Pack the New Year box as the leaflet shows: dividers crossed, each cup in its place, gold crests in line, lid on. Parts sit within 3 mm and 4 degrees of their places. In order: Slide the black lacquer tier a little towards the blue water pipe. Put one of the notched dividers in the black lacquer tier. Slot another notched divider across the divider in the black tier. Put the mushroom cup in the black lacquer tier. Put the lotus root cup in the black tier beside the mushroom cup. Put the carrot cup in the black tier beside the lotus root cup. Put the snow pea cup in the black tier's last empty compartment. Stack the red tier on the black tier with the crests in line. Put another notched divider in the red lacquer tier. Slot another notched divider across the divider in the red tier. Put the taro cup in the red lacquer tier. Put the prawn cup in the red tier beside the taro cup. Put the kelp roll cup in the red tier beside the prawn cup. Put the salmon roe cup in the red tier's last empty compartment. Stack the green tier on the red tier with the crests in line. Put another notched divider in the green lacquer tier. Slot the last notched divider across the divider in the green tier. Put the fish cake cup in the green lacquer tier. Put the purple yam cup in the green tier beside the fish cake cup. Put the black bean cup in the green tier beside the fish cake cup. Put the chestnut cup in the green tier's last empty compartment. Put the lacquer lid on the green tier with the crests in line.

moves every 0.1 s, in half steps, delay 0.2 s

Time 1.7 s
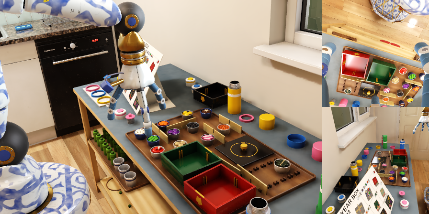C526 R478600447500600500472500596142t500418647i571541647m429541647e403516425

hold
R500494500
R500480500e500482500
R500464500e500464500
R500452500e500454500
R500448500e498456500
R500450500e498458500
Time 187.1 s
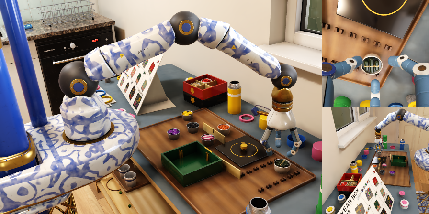C526 R584659485500600500595500530051t500466646i529517646m471517647e513556492

hold
hold
hold
hold
R497520501
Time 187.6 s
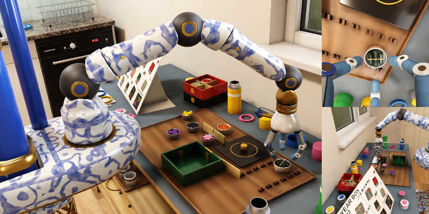C526 R585659483500600500595500530051t500466646i529517646m471517647e514556491

R497540503500498500500
R499542502
R500530500
R498514499
hold
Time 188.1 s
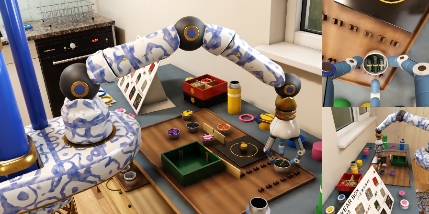C526 R584667483500600500595500531051t500466646i529517646m471517647e516561491

R500500500
Rt500502500i498499500m503499500
Rt500508500i493496500m508496500
Rt500511500i490494500m511494500
Rt500506500i498499500m501499499
Rt500502498i495497497m506497497
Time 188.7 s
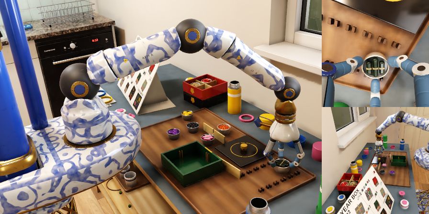C526 R584667483500600500595500531045t500470647i527515647m474515648e516561490

Rt500503498i493496496m508495496
Rm507496497
Rt500505499i493496498m507496498
Rt500505499i494496499m507496498
R500500500t500505498i492496498m508496497
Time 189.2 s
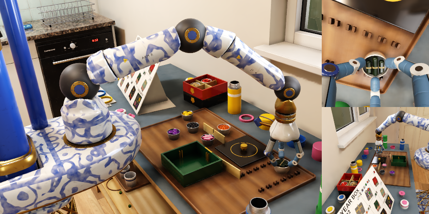C526 R584667483501600500595500531038t500473646i524513645m477513646e516561491

R498496499t500505498i491495497m510495497
R498490499t500505498i490495496m511495496
R500478500t500506498i489495496m512495496
R500466500i489495496
R500458500
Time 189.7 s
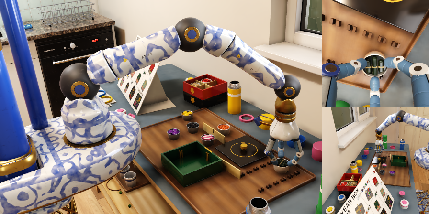C526 R584665483500600500595500531036t500474645i523513646m477512646e515559491

R500470500
hold
hold
hold
hold
hold
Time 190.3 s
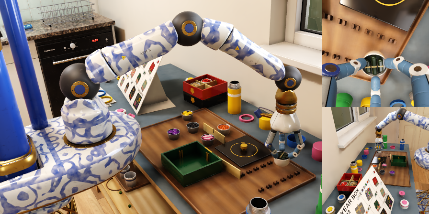C526 R584659483500600500595500531036t500473646i523513646m478513646e514556491

R498482529500494500500
R497464561500488500500
R496450586501482498500
R498446593501480498500
R498452582501482498500
R497462565500486500500
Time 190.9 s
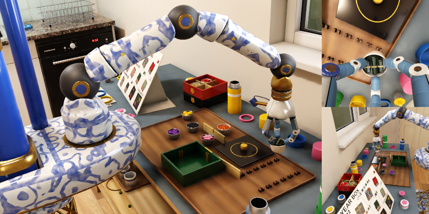C526 R584649501501600500590499544036t500473646i523513646m478513646e510551498

R500478536500492500500
hold
hold
R498500499
hold
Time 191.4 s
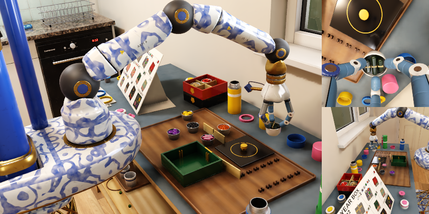C526 R584645508502600500588499548036t500473646i523513646m478513646e508549501

hold
hold
B500505500
B501513500
R499498502 B503522500
B504531500
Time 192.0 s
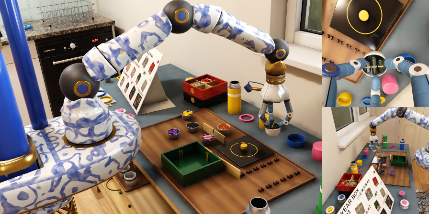C526 R582645511502600500588498548036t500473646i523513646m478513646e507549503

B504539500
B504545500
B505551500
B506556499
B507560499
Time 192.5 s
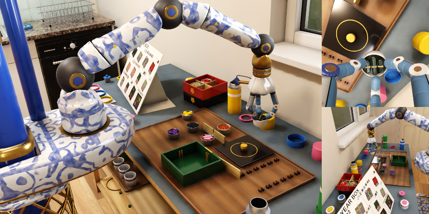C526 R574645529502600500588498548036t500473646i523513646m478513646e499549522

B507561500
B507562500
B506561500
B506558500
B506555500
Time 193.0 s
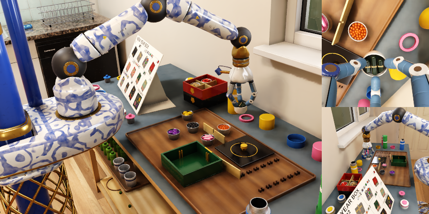C526 R562645559502600500588499548036t500473646i523513646m478513646e487549552

B505549500
B504542500
B504535500
B503528499
B502518500
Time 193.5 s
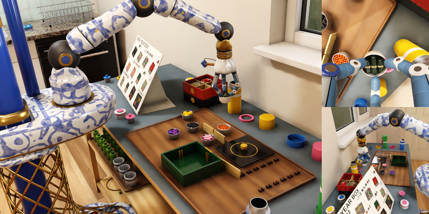C526 R552645583502600500588498548036t500473646i523513646m478513646e478549575

B501509500
hold
hold
hold
hold
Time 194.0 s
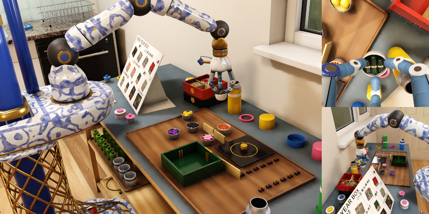C526 R551645586502600500588498548036t500473646i523513646m478513646e476549579

R480488527500494500500
R461476554501488498500
R452464578501484498500
R456460591500480500500
R473464603500478500500
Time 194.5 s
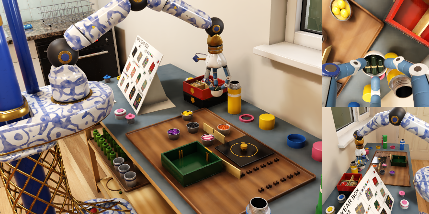C526 R545641596503600501584497554036t500473646i523513646m478513646e471542584

R494472609501476498500
R520490609503476499500
R535510602503478499500
R542524583501482498500
R538528561501488498500
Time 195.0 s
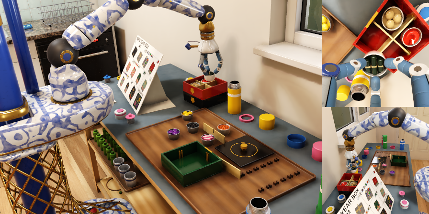C526 R545636623503600502571496570036t500473646i523513646m479513646e470550594

R523520530503494499500
R510508508
hold
hold
R505516493500500500500
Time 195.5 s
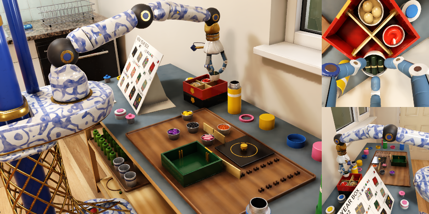C526 R550640631504600503567495574036t500473646i523513646m479513646e475564596

R507536488
R506548489
R501548496
R500538500
R500528500
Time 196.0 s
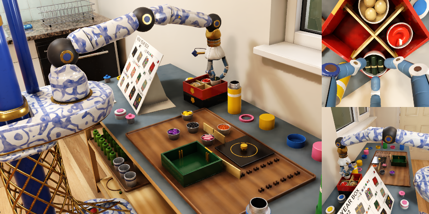C526 R551649629504600503567496574036t500473646i523513646m479513646e476569595

R500514500
hold
hold
hold
R500498500499500502500t500506498i491495497m509494496
Rt500503499i495497498m504497498
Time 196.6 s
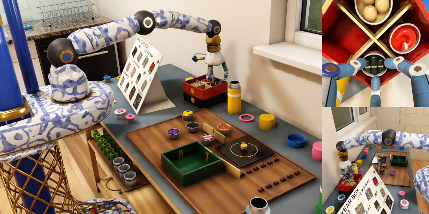C526 R551653629504600503567496574036t500473646i523513646m479513646e476571596

R500496500t500495500i504502500m495502500
R500488500t500493501i507504501m492504501
R500480500t500493501m492505501
R500474500
R500468500m498501500
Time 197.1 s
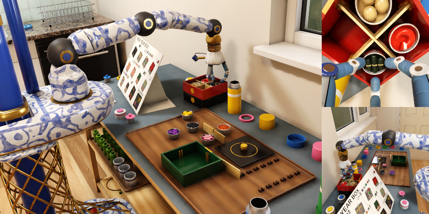C526 R551651629503600502567496574048t500467647i528516647m472516647e477571595

R499462497
R501466498
hold
R500496500
hold
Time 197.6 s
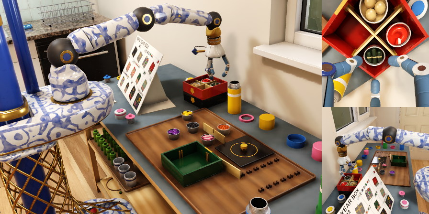C526 R551643629503600502567496574052t500466647i529517647m470517647e476568595

hold
R486498474500512500500
R473496445500526500500
R462492418500536500500
R460494405499542502500
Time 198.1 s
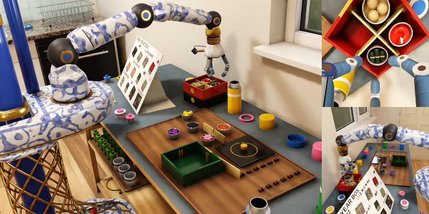C526 R549643624503600502573496568052t500466647i529517647m470517647e474558594

R464500395499548502500e475430476
R469506391499548502500
R478516392499548504500
R486522393499548504500
R494528394499548504500
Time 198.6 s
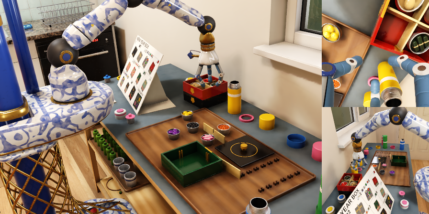C526 R540644597503600501595497533052t500466647i529517647m470517647e469541586

R502530394499546502500
R511534393499546502500
R517536395499546502500
R522536397499544502500
R529536404500540500500
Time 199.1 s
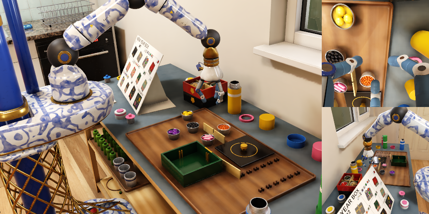C526 R542652569501600500599499490052t500466647i529517647m470517647e474544577

R527530420500534500500
R522522440500526500500
R514510469501514498500
hold
R500500500
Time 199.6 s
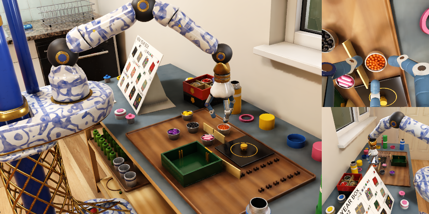C526 R548659551500600500593500464052t500466647i529517647m470517647e480553568

hold
hold
hold
R498520495
R499540491499500502500
R501542492
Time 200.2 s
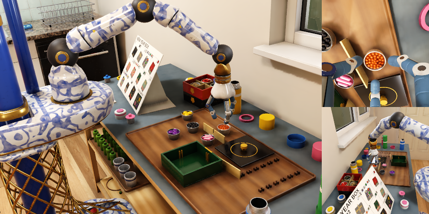C526 R547661551501600500593500464052t500466647i529517647m470517647e481554567

R499530497
R500514500
hold
R500500500
Rt500503500i497498500m503499500
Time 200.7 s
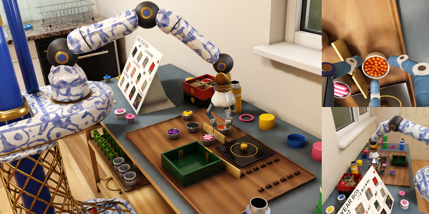C526 R547667550500600500593500464052t500466647i529517647m470517647e483558567

Rt500509500i492496500m508496500
Rt500512500i489494500m511494500
Rt500507500i499499500m501499500
Rt500503498i494496497m505497497
Rt500504497i491495496m508495496
hold
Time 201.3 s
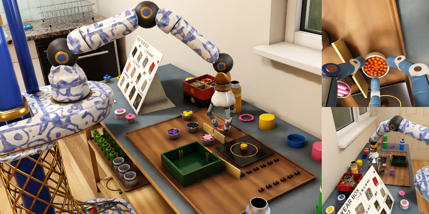C526 R547667550500600500593500464044t500471648i526516648m474515647e483558567

Rt500506498i492495497m508496498
Rt500505499i493496498m508496498
R498500499t500505499i491496497m509496497
R498498499t500506498i490495496m510495496
R500490500i489494496m511494496
R500478500t500507497i488494495m512494495
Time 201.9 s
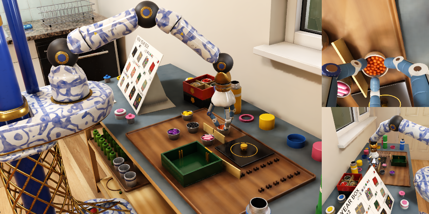C526 R547667550500600500593500464036t500475646i523513646m476513646e482558567

R500466500
R500460500
R500472500
R500488500
hold
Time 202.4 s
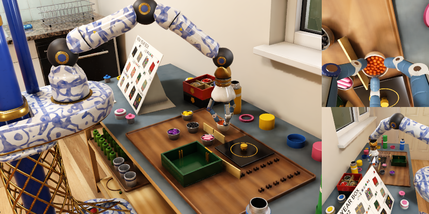C526 R547660550500600500593500464036t500475646i523513646m477513646e481553567

hold
R493482530500506500500
R488466562500510500500
R486452586500512500500e472466558
R483448594500514500500
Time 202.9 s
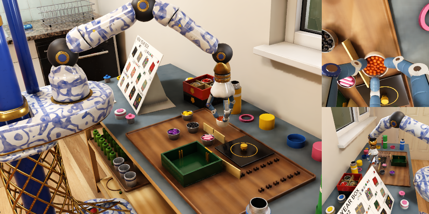C526 R546656556500600500592500460036t500475646i523513646m477513646e479550571

R483444600500516500500
R483444600500516500500
R483446600500516500500
R481450604500516500500
R481460606502516501500
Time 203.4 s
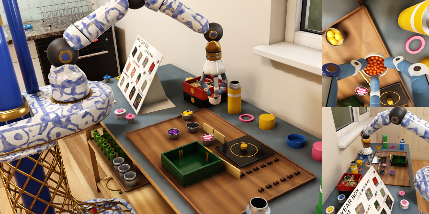C526 R541641584500600499585500447036t500475646i523513646m477513646e470541586

R481472610502516501500
R483492611500516500500
R481508610500516500500
R483520594502514501500
R487522570502510501500
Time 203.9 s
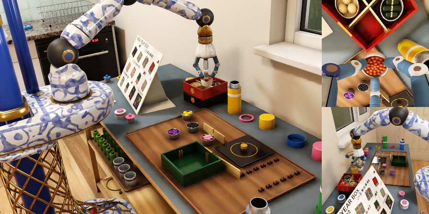C526 R537637610500600499577500436036t500475646i523513646m477513646e463542598

R493516536
R497506514500502500500
hold
hold
hold
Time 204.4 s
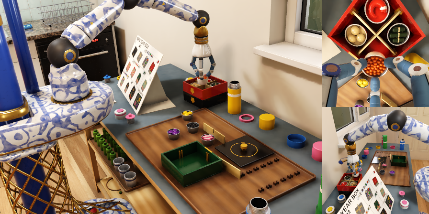C526 R535640620500600500573500432036t500475646i523513646m477513646e462546603

hold
R503520497
R508540496
R507550498502498501500
R500548500
R498540499501500498500
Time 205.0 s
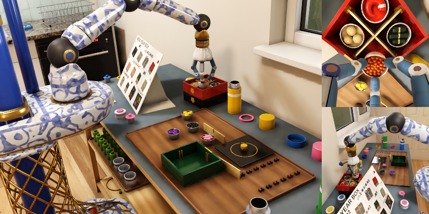C526 R536648619499600500574501433036t500475646i523513646m477513646e465550603

R500528500
R500514500
hold
hold
hold
